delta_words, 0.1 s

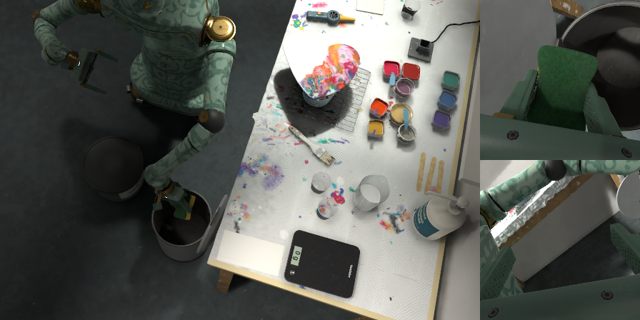R -354 1587 940, 93 8 -36, -36 45 -82, 110. L -89 1879 545, 46 83 -33, -75 56 36, 50. Camera 2380, 6 93 37, 100 -7 0

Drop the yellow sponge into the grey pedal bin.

R right 0 L left 8 down 50 away 1 tipnear 1 cw 2 tipleft 6 close 2
